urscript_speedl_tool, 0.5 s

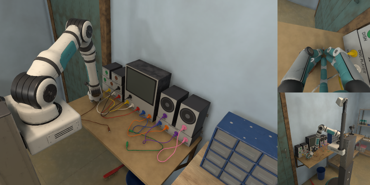R -280 808 1135, -18 70 69, 97 22 4, 15, tips 0 -16 146, 15 -5 147, 9 13 147, -9 12 147, -15 -5 147. Base. Camera 853, 4 55 83, 100 -7 0

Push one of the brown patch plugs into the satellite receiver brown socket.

speedl(in_tool([-0.004, 0.001, 0.037, -0.01, 0.02, 0.01]), a=5)
rq_move(231)
set_thumb([0.000, 0.000, 0.000])
set_index([0.000, 0.000, 0.000])
set_middle([0.000, 0.000, 0.000])
set_ring([0.000, 0.000, 0.000])
set_little([0.000, 0.000, 0.000])
set_base([0.000, 0.000, 0.000])
